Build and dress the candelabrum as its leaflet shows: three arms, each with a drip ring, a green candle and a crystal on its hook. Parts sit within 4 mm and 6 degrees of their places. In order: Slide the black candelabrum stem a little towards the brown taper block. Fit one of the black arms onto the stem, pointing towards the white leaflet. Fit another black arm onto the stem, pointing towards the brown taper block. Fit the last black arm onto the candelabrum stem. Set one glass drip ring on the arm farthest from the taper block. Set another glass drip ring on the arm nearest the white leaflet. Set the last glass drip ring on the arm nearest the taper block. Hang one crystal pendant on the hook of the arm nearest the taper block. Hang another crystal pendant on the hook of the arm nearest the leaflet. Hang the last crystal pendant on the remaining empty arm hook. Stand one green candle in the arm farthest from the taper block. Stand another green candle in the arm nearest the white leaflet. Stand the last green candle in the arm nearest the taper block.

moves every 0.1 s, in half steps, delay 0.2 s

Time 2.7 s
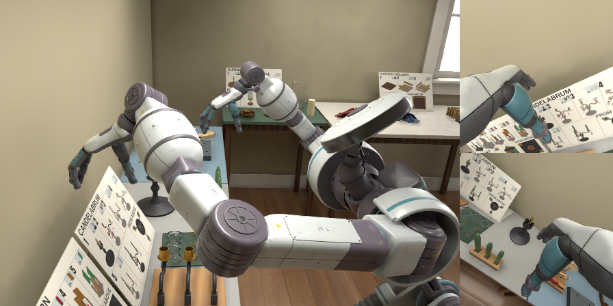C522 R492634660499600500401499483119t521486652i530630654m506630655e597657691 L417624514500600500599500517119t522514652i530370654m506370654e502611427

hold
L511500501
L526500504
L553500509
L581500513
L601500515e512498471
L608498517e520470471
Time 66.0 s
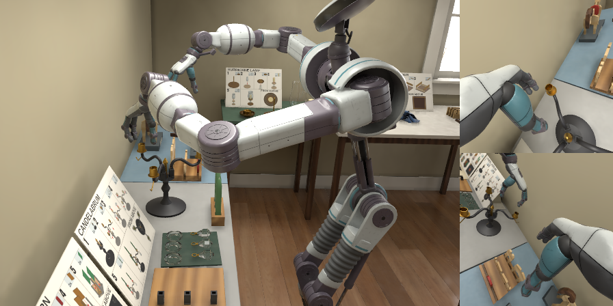C522 R444615731500600500420500441119t521486652i530630654m506630654e569560789 L418641632519598498589482458083t521493653i534390655m509391654e495604528

L532522381497462476500e535508424
L536534380499462484500
L539542383499462490500
L542548386499464496500
L547554394498464501500
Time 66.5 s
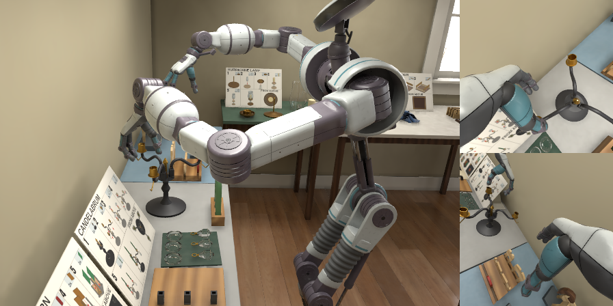C522 R444615732500600500420500441119t521486652i530630654m506630654e569560789 L427647603535593506593465489083t521493653i534390655m509391654e505607508

L548562399495464506500e573522412
L550564405495466510500
L551568409492466515500
L553574413490466516500
L551574415488468516500
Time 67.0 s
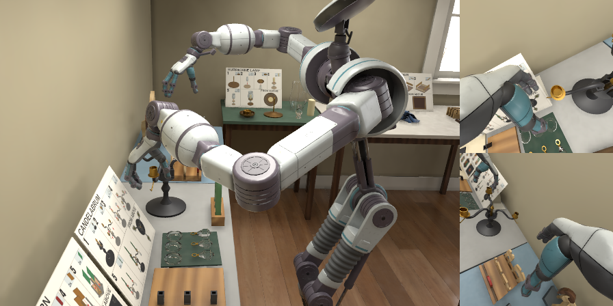C522 R444615731500600500420499441119t521486652i530630654m506630654e569560789 L439662578526596513594472519083t521493653i534390655m509391654e524614487

L550574418488468516500e572518448
L549576422486468517500e566518457
L548574425486468517500e561520467
L545574430486470515500e553522475
L542570433485472513500
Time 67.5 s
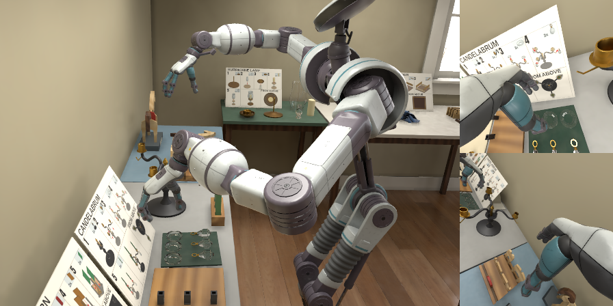C522 R444615731500600500420500441119t521486652i530630654m506630654e569561789 L451681557508599508587489548083t521493653i534390655m509391654e542619474

L532560448488476508500
L519546467491484505500
L508526485494492502500
hold
hold
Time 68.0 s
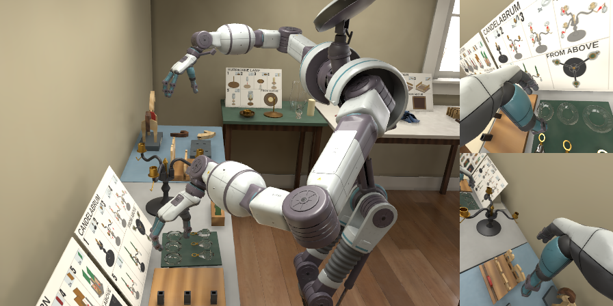C522 R444615731500600500420500441119t521486652i530630654m506630654e569560789 L457693546500600501578500563083t521493653i534390655m509391654e550624472

hold
hold
L499510498t501497500i500502500m500502500
L499520498t501494500i500505500m500505500
L499536498i500505500
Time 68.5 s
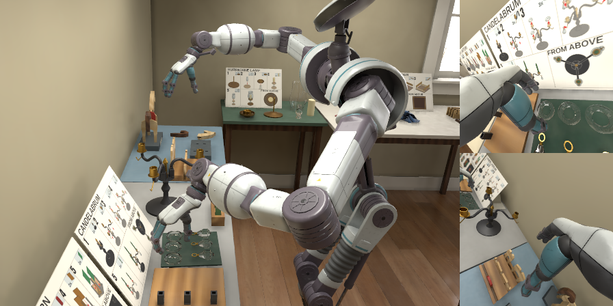C522 R444615731500600500420500441119t521486652i530630654m506630654e569560789 L458694545500600500578500563082t521493653i534391655m509391654e550624472

L498544501t500495500i500505500m500505500
L498550501t500496500i500505500m500505500e500514508
L500546500t500496500i500505500m500505500e500512506
L500532500t500496500i500505500m500505500
L500524500t500496500i500505500m500505500
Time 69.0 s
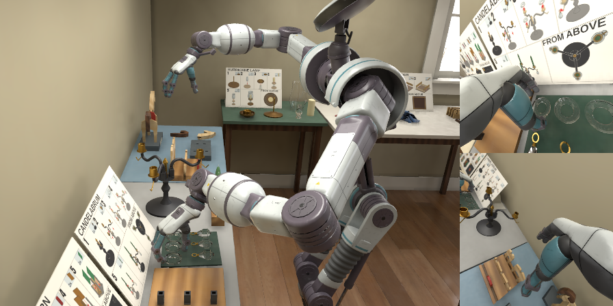C522 R444615731500600500420500441119t521486652i530630654m506630654e569560789 L457706545500600500578500563064t522485653i534400655m509400654e550628474

Lt499496500i500505500m500505500
L500504500t500496500i500505500m500505500
Li500505500m500505500
Lt500495500i500501500m500505500
Lm500505500
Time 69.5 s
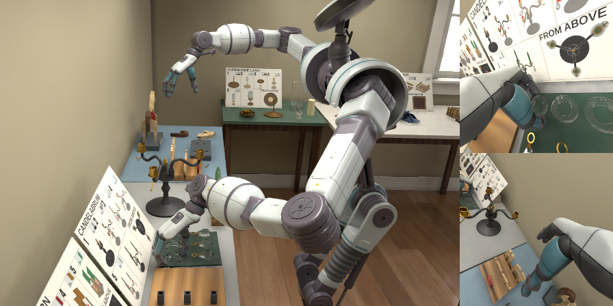C522 R444615732500600500420500441119t521486652i530630654m506630654e569560789 L457707545500600500578500563057t521483653i534404655m509408654e550629474

Lt500494500m500501500
L502500499t501496500i500503500m500501500
Lt501492499i500505499m500503499
hold
Lt500491499i499505500m500506499
Lt500490499i499504500m500507499
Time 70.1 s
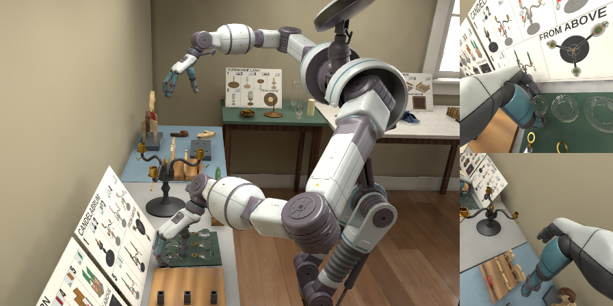C522 R444615731500600500420500441119t521486652i530630654m506630654e569560789 L457707545500600500578500563052t522481653i534407654m509409655e550629474

Lt500489499m500508499
L500500500t500487499i500505499m500509498
Lt500486498
L500498500
L500492500t500485498i499505499m500510497
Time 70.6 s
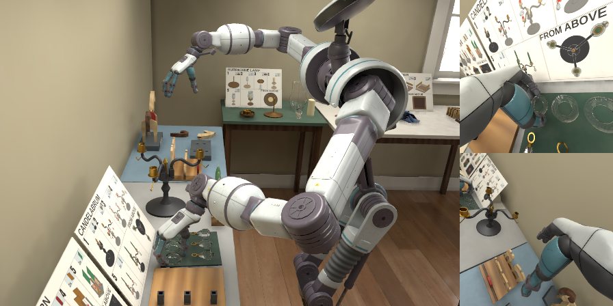C522 R444615731500600500420500441119t521486652i530630654m506630654e569560789 L457707545500600500578500563050t522480653i534410654m509410655e550629474

L498482501
L495462506
L490442514503502501500
L480424531503506501500e477476501
L472416546503510501500e463474509
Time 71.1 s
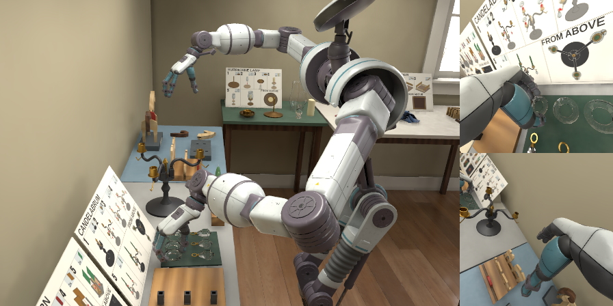C522 R444615731500600500420500441119t521486652i530630654m506630654e569560789 L456700546499600500578500563050t522480653i533410654m509410655e550627474

L466412559505512503500e455478518
L463412562505512503500e454482520
L461410562505512503500e449482526
L461406562505512503500e448478529
L461408564505512503500e447476531
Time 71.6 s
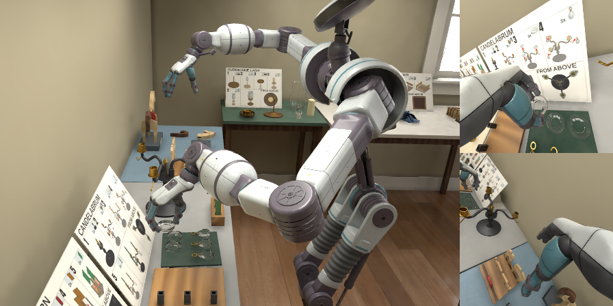C522 R444615731500600500420500441119t521486652i530630654m506630654e569560789 L447676561497600504584500554050t522480653i533410654m509410655e539622478

L461408564505512503500
L461412569504514501500
L457412572504514501500
L457416576505514503500e438472549
L456422581505512503500e439472552
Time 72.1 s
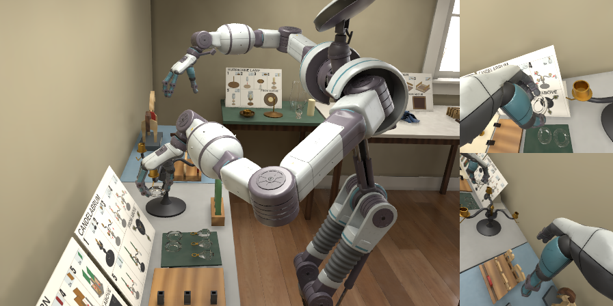C522 R444615731500600500420500441119t521486652i530630654m506630654e569560789 L438655577497600508589499545050t522480653i533410654m509410655e525616487

L456428587505514503500e439474559
L455434591507514502500e441480566
L455450598507514502500e442484570
L454460602507514502500e444486576
L456472608507514502500e448490581
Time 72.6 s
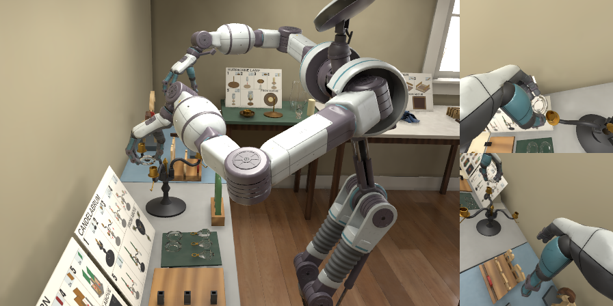C522 R444615731500600500420500441119t521486652i530630654m506630654e569560789 L425637602497599514594499533050t522480653i533410654m509410655e509610502

L456482610505514503500e453494584
L460498613505514503500t499485498i500505499e458500586
L459510611507512502500e464504588
L461516610507512502500e468506587
L462518606507512502500e472506586
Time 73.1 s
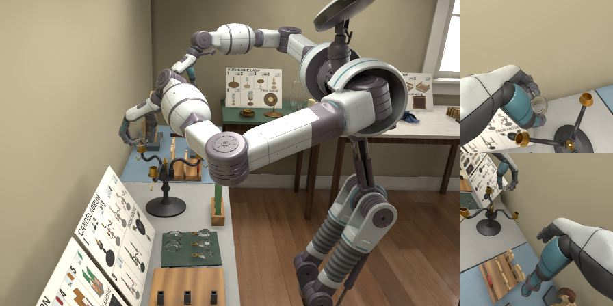C522 R444615731500600500420500441119t521486652i530630654m506630654e569560789 L416635627498598518597498523049t521480653i534410654m509410655e497608524

L466524600504512501500e477508582
L468522592504510501500e482506577
L477522568505508503500e490506557
L485524540e497512532
L494514514503502501500
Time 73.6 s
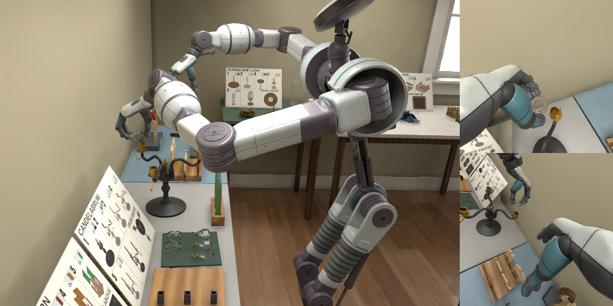C522 R444615732500600500420500441119t521486652i530630654m506630654e569560789 L407640651501598522599497513049t520480653i534410654m509410655e492609544

L499508503
hold
L499500498501500502500
hold
hold
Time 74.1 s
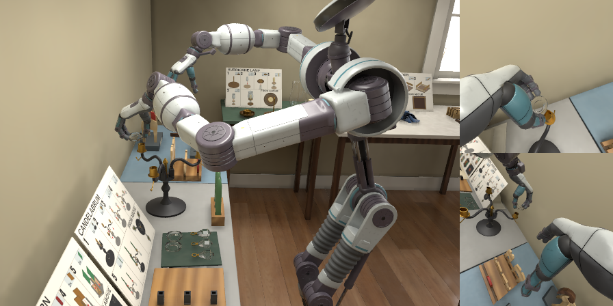C522 R444615731500600500420500441119t521486652i530630654m506630654e569560789 L406642653500597523599497512049t520480653i534410654m509410655e492610546

L508506504
L515512508
L522520510
L522522510
L515522508497500499500t501485498i500504500
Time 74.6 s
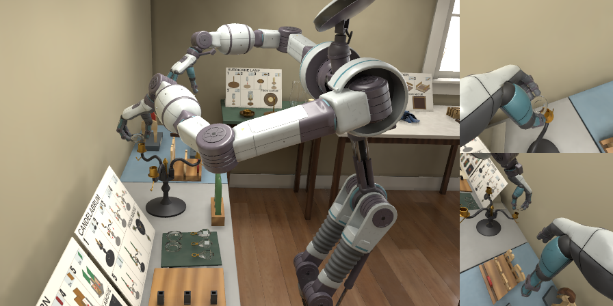C522 R444615731500600500420500441119t521486652i530630654m506630654e569560789 L409644655500597523599498512049t520480653i534410654m509410655e492612546

L506520506
L502514506
L502514506
L500510506
L498508507496500499500
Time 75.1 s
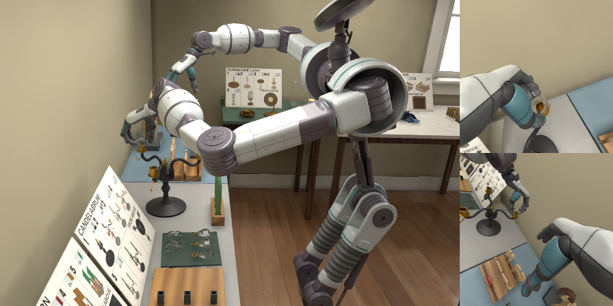C522 R444615731500600500420500441119t521486652i530630654m506630654e569560789 L411649656500598522599497512050t521480653i534410655m509410655e493614547

L499506509487500500500
L499506511479500500500
L499506511477500499500
L500508506479500498500e487472533
L501508502483500499500
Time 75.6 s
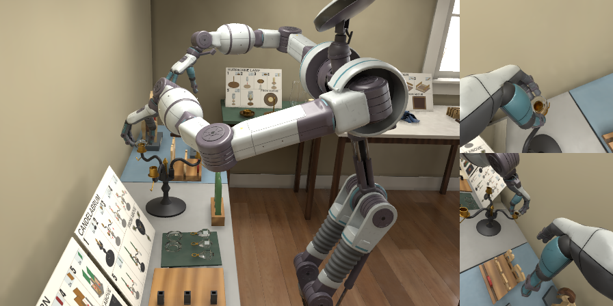C522 R444615731500600500420500441119t521486652i530630654m506630654e569560789 L411650657501599510599498512049t521480653i534410655m509410655e491611553

L500506500485500500500
L501504502489500499500
Lt502485498i499504499
hold
hold
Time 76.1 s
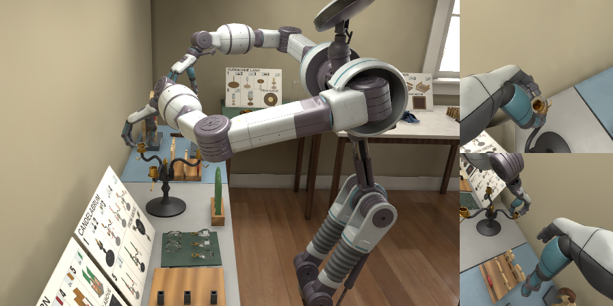C522 R444615731500600500420500441119t521486652i530630654m506630654e569560789 L411651658502600499599498512050t521480653i534410655m509410655e489608558

hold
L500504500
L500510500497500499500
L500516500
L502516499498500501500
L502516499
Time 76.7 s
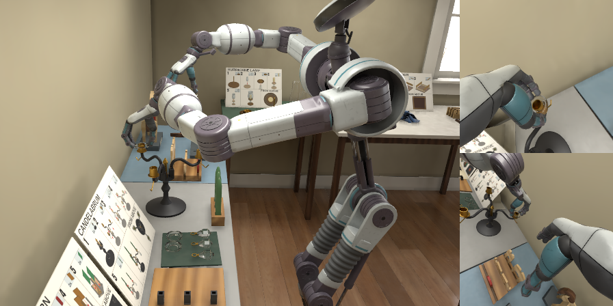C522 R444615731500600500420500441119t521486652i530630654m506630654e569560789 L411653657502600498599498512050t522480653i534410654m509410655e489608559

L502514499
hold
hold
hold
hold
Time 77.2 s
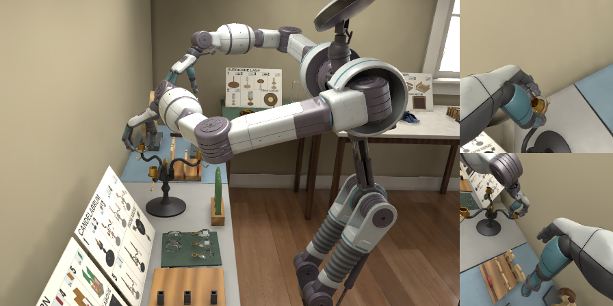C522 R444615731500600500420500441119t521486652i530630654m506630654e569560789 L411656657502600498599498512050t522480653i534410654m509410655e490610559

Lt500492499i500502499m499505498
Lt501500500i500500501m500501500
Lt500501500i500499500m500499500
L500502500
Lt500501500i500499500m500499500
Li500499500m500499500
Lt500505500i500495500m500495500
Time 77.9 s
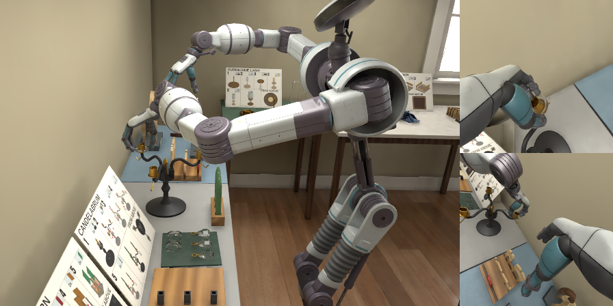C522 R444615731500600500420500441119t521486652i530630654m506630654e569560789 L411656657502600498599498512053t522482653i534408654m509408655e490610559

Lt499507500i500491500m500489500
Lt499508500i500489500m500488500
Lt499509500i499488500m500489500
Li499491500m500492500
Lt500503500
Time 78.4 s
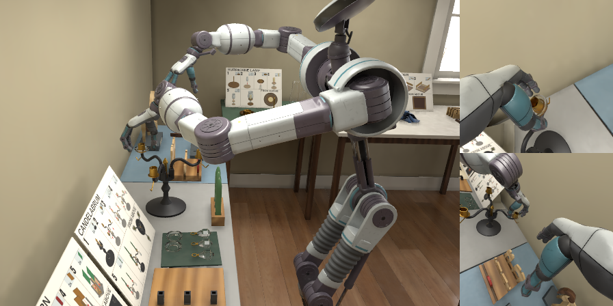C522 R444615731500600500420500441119t521486652i530630654m506630654e569560789 L411656657502600498599498512076t521491654i534395655m509395655e490610559

hold
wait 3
L500494500
L500482500
L500460500
L500438500e491464499
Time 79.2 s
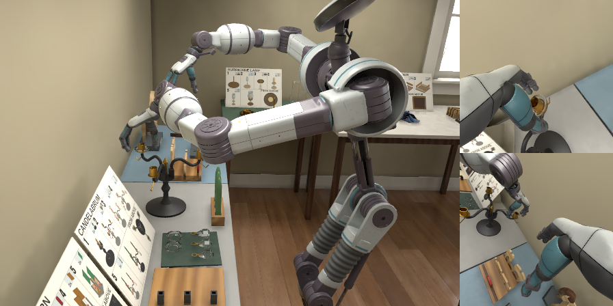C522 R444615731500600500420500441119t521486652i530630654m506630654e569560789 L411655657502600498599498512084t521494653i533390655m509390655e490609559

L507436477503498497500
L518452438506492492500
L528480399510488486500
L531492384514486483500e522518395
L533500377514484483500e528520389
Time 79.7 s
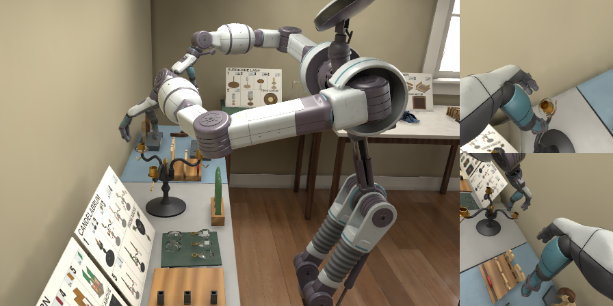C522 R444616732500600500420500441119t521486652i530630654m506630654e569560789 L415643648506600502598494517084t521494653i533390655m509390655e490606549

L535504376514484483500e537522388
L538512379512484484500e544526390
L540518379510484486500e550526392
L543530382509484489500e558528396
L546540383506484494500e564530401
